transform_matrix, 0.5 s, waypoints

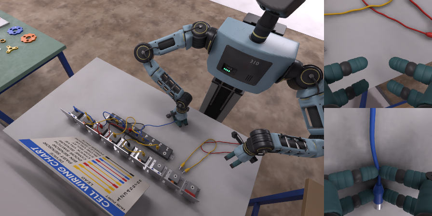R 285 -163 -9, 1 0 -100, -54 -84 -1, 0, tips 19 -7 108, 19 8 107, -19 13 107, -19 -12 107. L 401 179 154, -1 0 -100, -86 51 1, 25, tips 19 21 109, 19 -20 109, -19 -21 109, -19 20 109. Base. Camera 806 -30 930, -49 -24 -84, -52 85 6
right matrix: 0.839 -0.545 0.011 0.285 -0.545 -0.839 0.001 -0.163 0.008 -0.007 -1.000 -0.009; gripper: 0.000; thumb: 0.019 -0.007 0.108; index: 0.019 0.008 0.107; middle: -0.019 0.013 0.107; ring: -0.019 -0.012 0.107
left matrix: -0.513 -0.858 -0.008 0.401 -0.858 0.513 0.000 0.179 0.004 0.006 -1.000 0.154; gripper: 0.025; thumb: 0.019 0.021 0.109; index: 0.019 -0.020 0.109; middle: -0.019 -0.021 0.109; ring: -0.019 0.020 0.109
base: 0.000 0.000 0.000

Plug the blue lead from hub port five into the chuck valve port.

right matrix: 0.840 -0.542 0.025 0.292 -0.542 -0.840 0.003 -0.164 0.019 -0.016 -1.000 0.012; thumb: 0.019 0.003 0.100; index: 0.019 -0.007 0.095; middle: -0.019 -0.002 0.096; ring: -0.019 0.003 0.096
left matrix: -0.513 -0.858 -0.008 0.401 -0.858 0.513 0.001 0.178 0.003 0.007 -1.000 0.154; thumb: 0.019 0.020 0.109; index: 0.019 -0.021 0.109
